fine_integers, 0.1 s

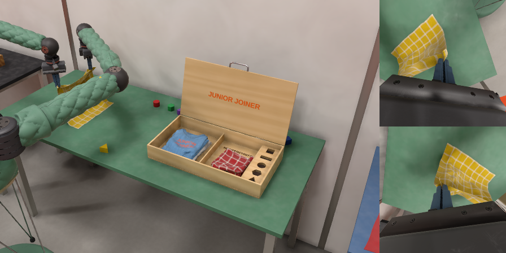R 874 115 222, 0 0 -100, -72 -70 0, 2. L 635 118 220, 0 0 -100, -70 72 0, 2. Base. Camera -533 -1412 1172, 70 43 -56, 52 -85 0
87397,11546,22217,28908,-12236,-49,215,63490,11811,22031,11836,-29065,-23,187,0,0,0

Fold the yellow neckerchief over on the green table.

87508,14210,20636,28930,-12257,-53,423,63590,14483,20470,11857,-29066,-52,432,-4,-2,-3
